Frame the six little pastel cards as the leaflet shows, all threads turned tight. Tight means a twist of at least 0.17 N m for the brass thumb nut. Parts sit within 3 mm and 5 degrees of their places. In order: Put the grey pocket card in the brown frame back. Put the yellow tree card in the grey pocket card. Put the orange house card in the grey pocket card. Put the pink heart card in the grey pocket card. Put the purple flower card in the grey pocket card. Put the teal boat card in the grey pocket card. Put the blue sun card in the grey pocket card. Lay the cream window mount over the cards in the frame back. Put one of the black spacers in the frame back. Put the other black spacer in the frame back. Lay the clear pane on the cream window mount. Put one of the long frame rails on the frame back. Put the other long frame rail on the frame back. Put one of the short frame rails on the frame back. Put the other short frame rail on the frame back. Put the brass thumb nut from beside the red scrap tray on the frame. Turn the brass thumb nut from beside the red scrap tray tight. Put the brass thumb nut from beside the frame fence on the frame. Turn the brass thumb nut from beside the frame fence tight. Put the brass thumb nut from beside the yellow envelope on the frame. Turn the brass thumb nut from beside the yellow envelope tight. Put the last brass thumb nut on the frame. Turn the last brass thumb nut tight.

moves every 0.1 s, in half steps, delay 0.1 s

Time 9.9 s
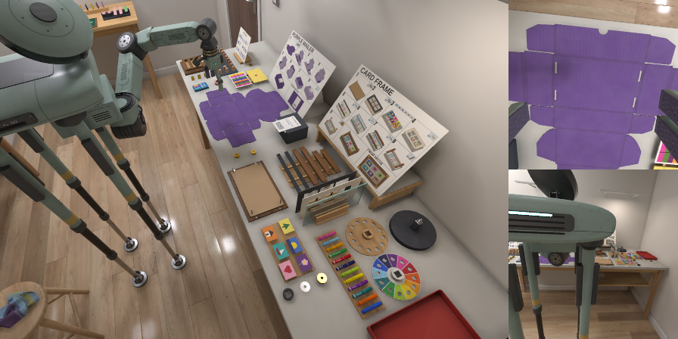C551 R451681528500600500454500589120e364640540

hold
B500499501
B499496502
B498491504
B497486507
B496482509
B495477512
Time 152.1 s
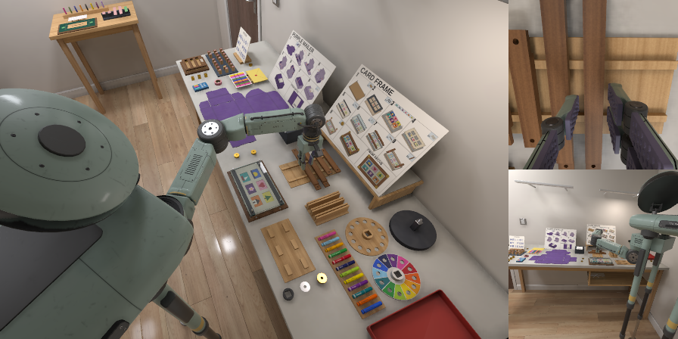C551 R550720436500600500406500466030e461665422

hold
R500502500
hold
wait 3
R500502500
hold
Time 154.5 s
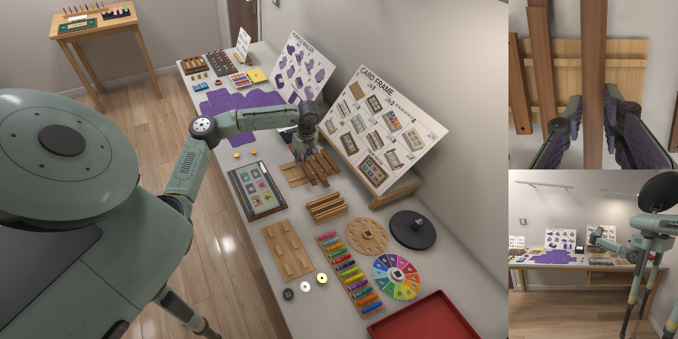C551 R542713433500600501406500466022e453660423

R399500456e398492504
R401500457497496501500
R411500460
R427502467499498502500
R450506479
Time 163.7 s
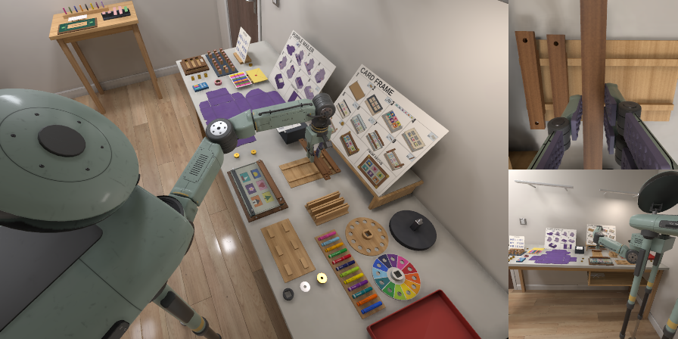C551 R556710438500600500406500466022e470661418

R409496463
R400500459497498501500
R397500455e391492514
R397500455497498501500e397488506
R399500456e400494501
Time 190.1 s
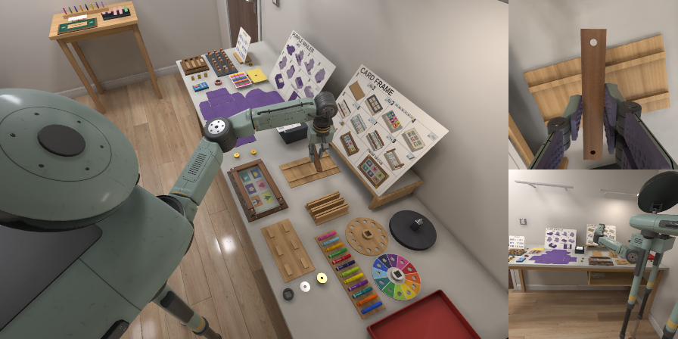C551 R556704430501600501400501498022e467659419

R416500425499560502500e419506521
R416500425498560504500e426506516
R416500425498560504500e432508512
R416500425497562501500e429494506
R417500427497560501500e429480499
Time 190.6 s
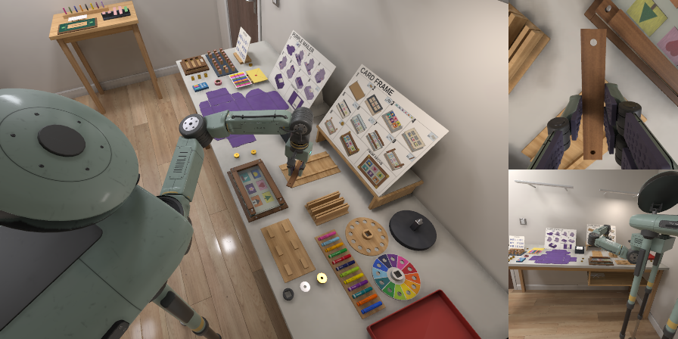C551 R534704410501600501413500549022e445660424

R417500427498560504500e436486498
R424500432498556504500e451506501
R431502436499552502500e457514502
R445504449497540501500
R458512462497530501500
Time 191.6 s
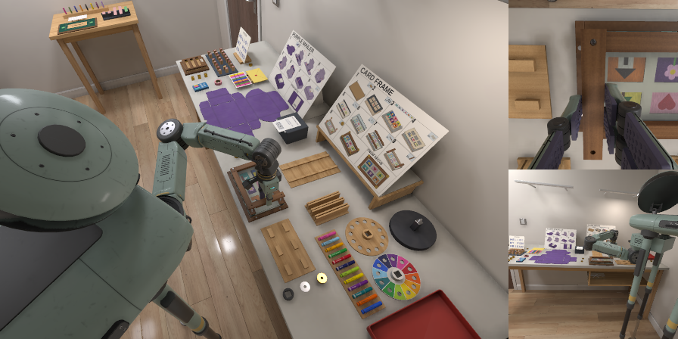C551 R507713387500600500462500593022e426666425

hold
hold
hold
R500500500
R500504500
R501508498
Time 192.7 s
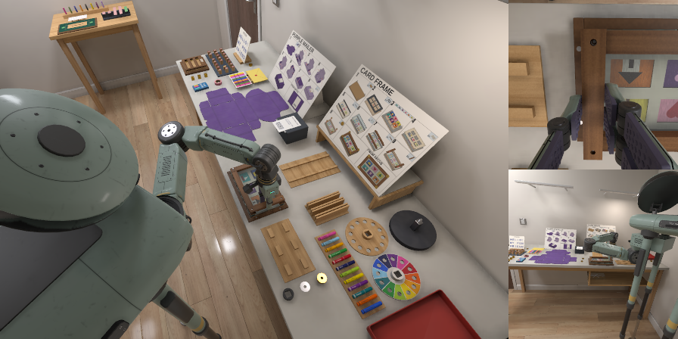C551 R507718387500600500462500593022e426668425

hold
hold
R500502500
R498506499
R498510499
R502508501
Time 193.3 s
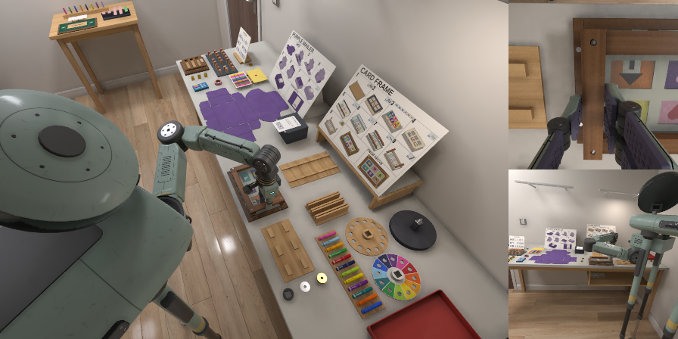C551 R507719387500600500462500593022e426668425

R504504502
R503502504
R500502504
R498502504
R497502501
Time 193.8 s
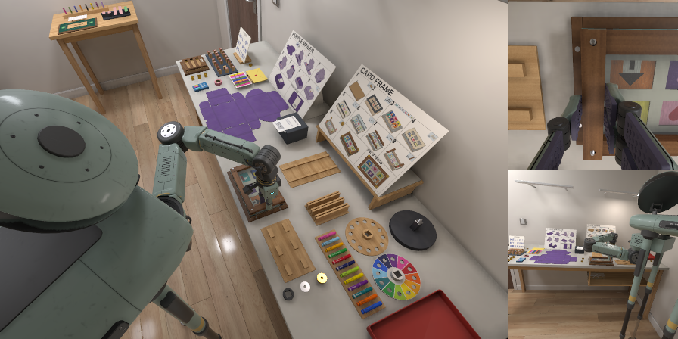C551 R507719387500600500463500593022e426669425

R499504497
hold
R501506498
R500510500
hold
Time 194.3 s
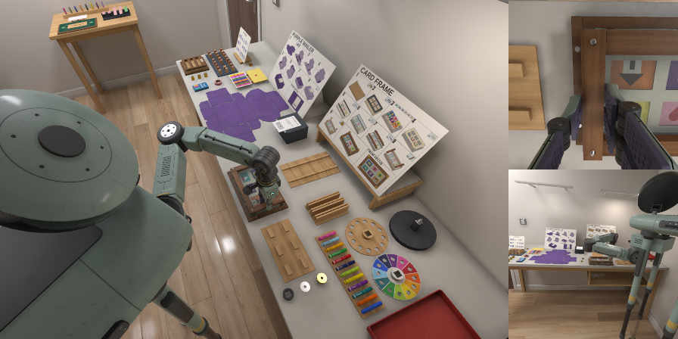C551 R507720387501600501462500593022e425669425

hold
R500502500500500500500
hold
hold
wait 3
R499502497500500500510
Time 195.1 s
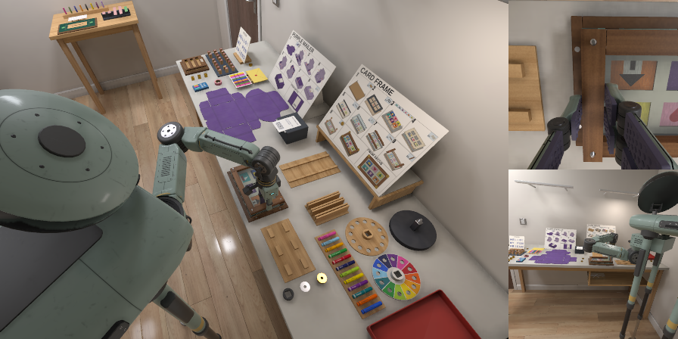C551 R507720387501600500462500593022e425669425

R499502497500500500504
hold
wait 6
R500498500
hold
hold
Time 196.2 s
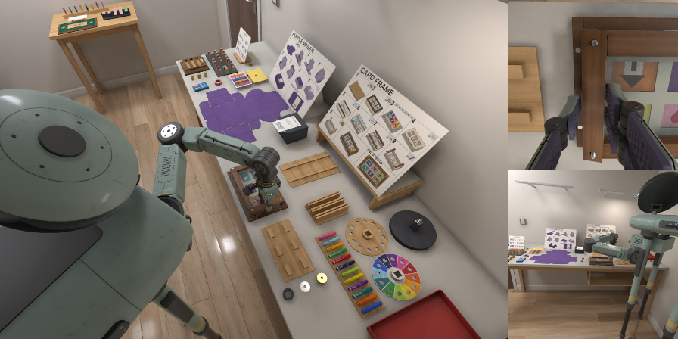C551 R507720387501600500462500593026e425669425

hold
R500500500500500500487
hold
hold
hold
hold
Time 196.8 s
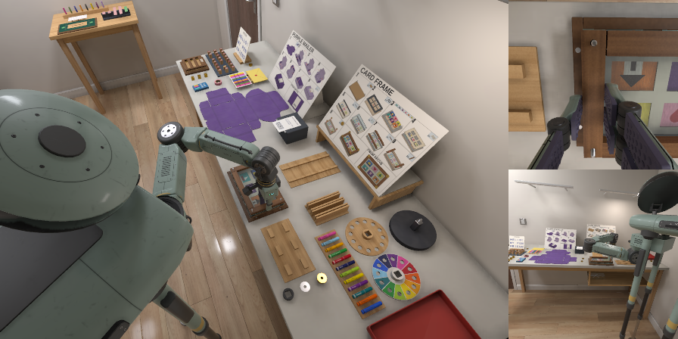C551 R507720387501600500462500593022e425669425

hold
R500500496
hold
R502500496
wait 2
R501500498498500499510
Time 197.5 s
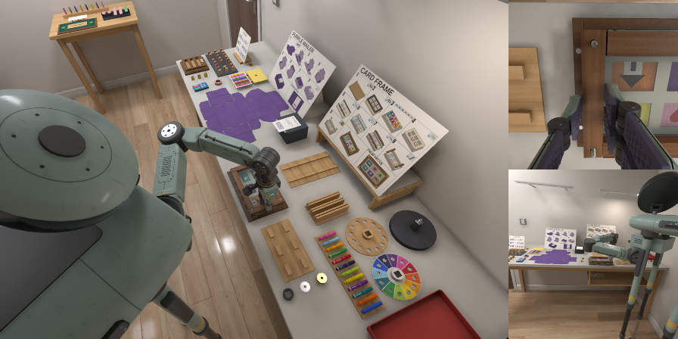C551 R507720386501600501463499593022e426669425

R500500500498500499505
hold
hold
hold
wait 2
R501482498
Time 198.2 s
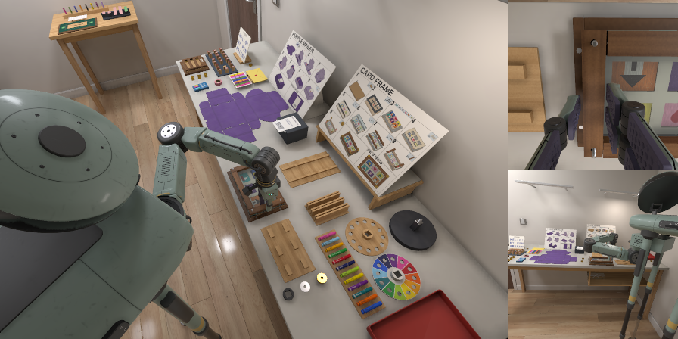C551 R507720386501600500463500593027e425669425

R502466496
R506462487499500502500
R510470478
R515480474
R516488470
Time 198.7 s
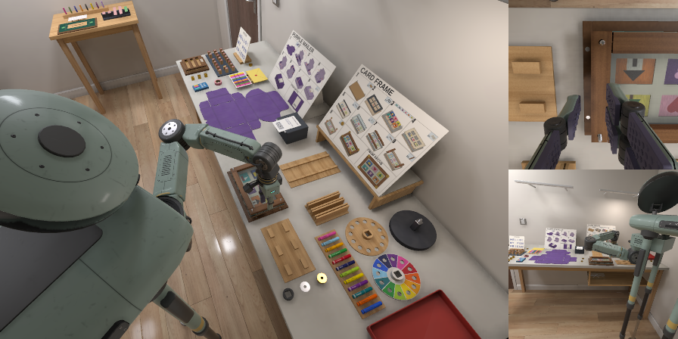C551 R508713384500600500463500593027e428665425

R516494470
R516496472
R518498467
R524500454e549482495
R536502435e571480492
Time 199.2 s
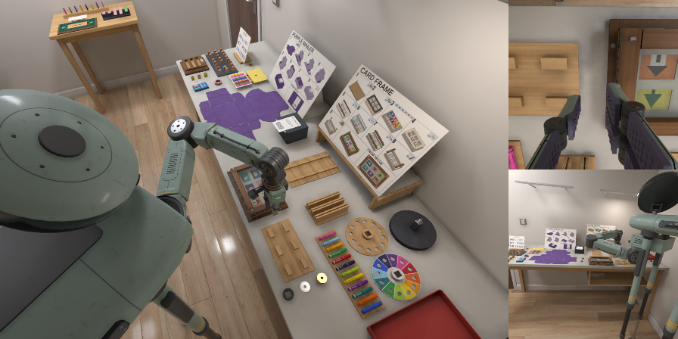C551 R513711376500600500462500593027e438663425

R545502420e592478484
R551502407e607478476
R550502404500502500500e605480470
R553502403e608482461
R552502405e601484455
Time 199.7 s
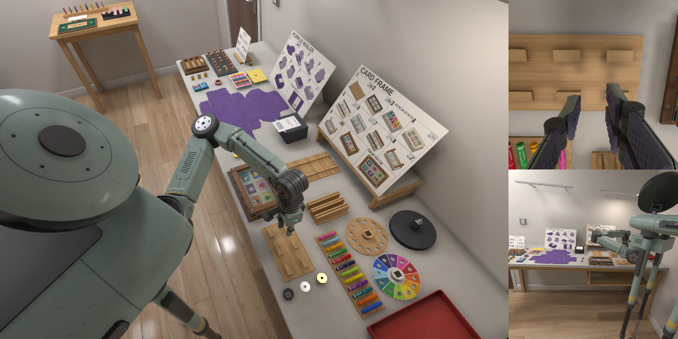C551 R524711354500600500463500593027e462656419

R554500402
R553502403
R552502405
R552502405e585492430
R552502405e577492426
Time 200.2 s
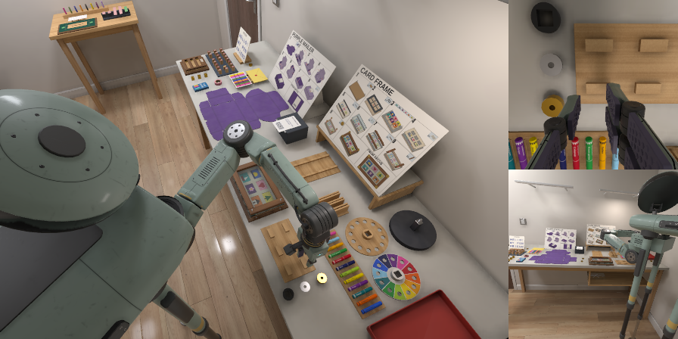C551 R538712329499600500463499593027e490654404

R553502403e574496420
R553502403e568502417
R552500405499502497500e563506415
R552502405e556504411
R553502403e551506407
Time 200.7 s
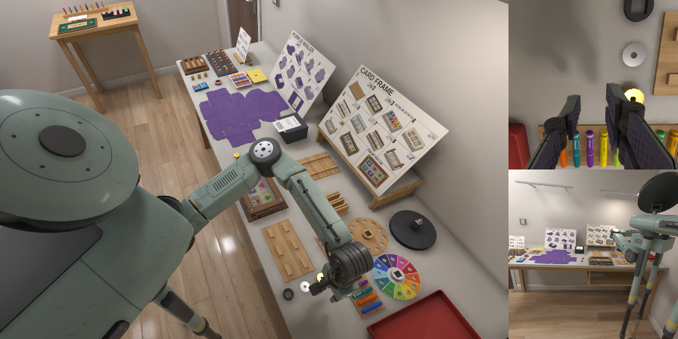C551 R552712303499600501464499593027e509653382

R553502403498500499500e546508404
R549502411e538510407
R543504423e528510418
R535504441499500497505
R527506457
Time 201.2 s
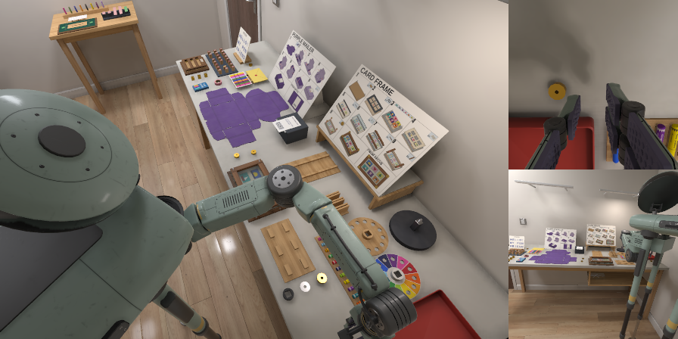C551 R565713279499600500464500593027e521655357

R519508469498500499513
R516510472
R514514476
R510520483
R506524492
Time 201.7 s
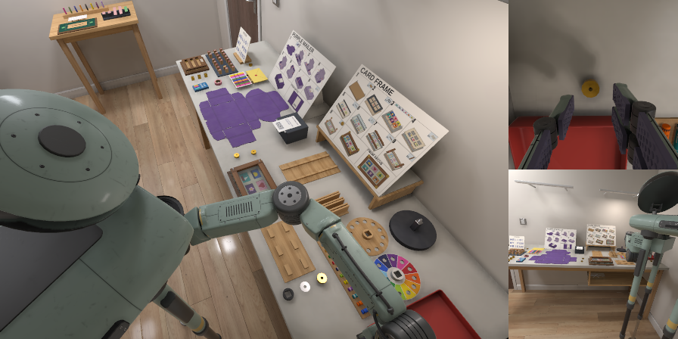C551 R571715269500600500464500593041e523658347

R502518496
hold
hold
hold
R498512504
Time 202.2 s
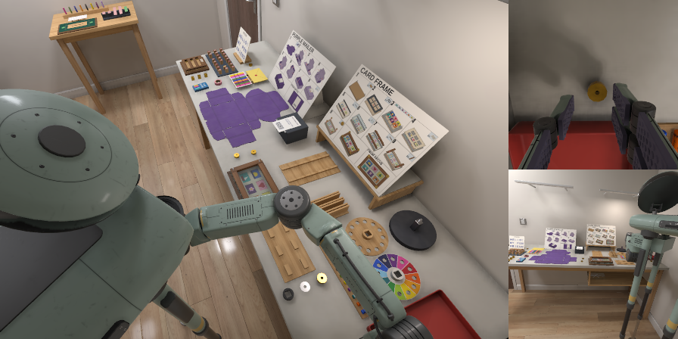C551 R571719268500600499464500593041e524660346

R496526505e501506507
R496532505e502508505
R496528503501500498500
R497524501
R499520502
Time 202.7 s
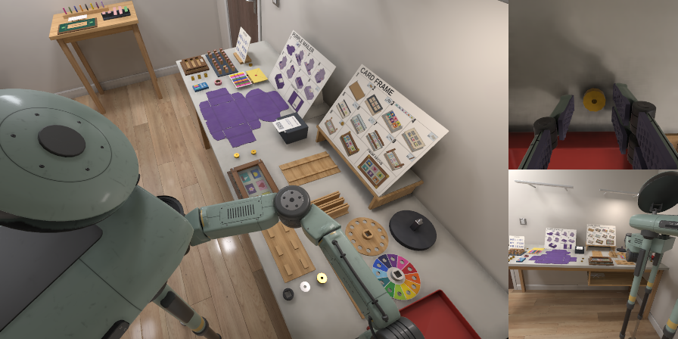C551 R570725269501600500464500593041e524662347

R502512501
hold
hold
hold
R500500500500500500477
hold
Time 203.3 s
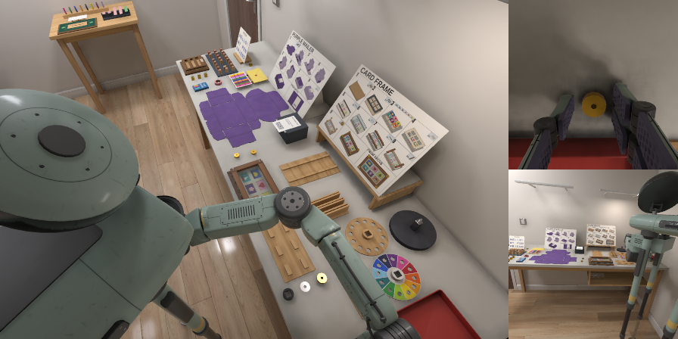C551 R571727269501600500464500593040e524663347

hold
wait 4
R500500500500500500493
R500500500500500500504
hold
hold
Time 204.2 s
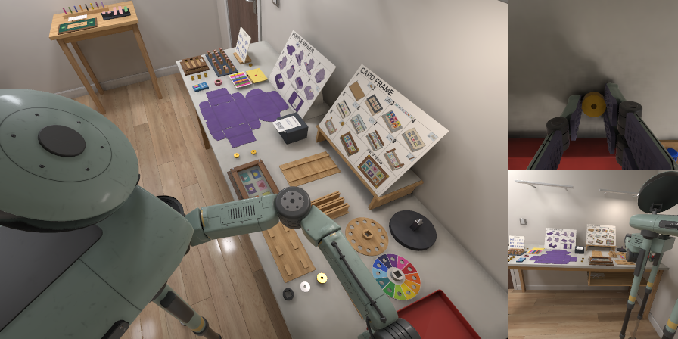C551 R571727269501600500464500593023e524663347

R500482500
R500462500
R499446502
R498444504499498502500e494468499
R492458512499494502500
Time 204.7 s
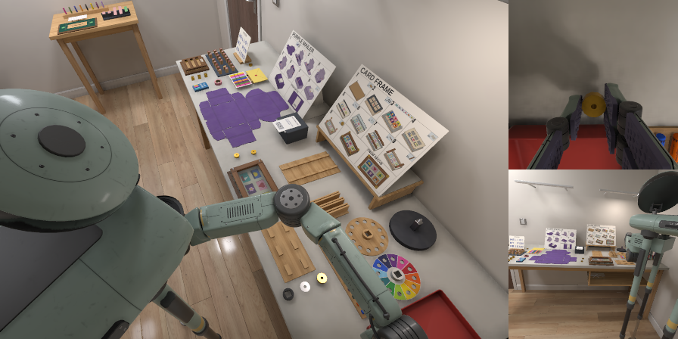C551 R570719269501600500464501593023e524660347

R484478524502490501500
R471492542502484501500
R458496560500476500500
R448496577500468500500e470480590
R441496587499464502500e461476596
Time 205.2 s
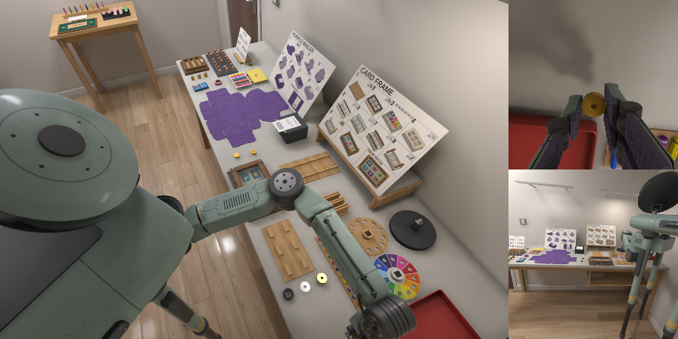C551 R563714279501600500450501587023e521655357

R439496591499464502500e454478596
R439498591501462503500e449482593
R437496590501462503500e443480586
R437498590501464503500e443500588
R436496591499462502500e439518591
